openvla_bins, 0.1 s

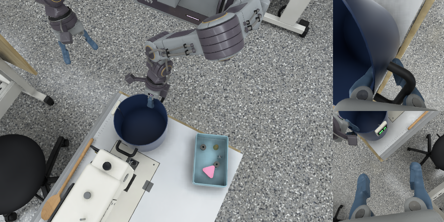R -247 -169 756, 19 65 74, -82 52 -24, 72. L -50 -32 915, -17 59 79, 34 -71 61, 8. Camera 918, -1 -35 -94

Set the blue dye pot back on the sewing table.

128 128 128 128 128 128 255 128 128 128 129 129 128 21
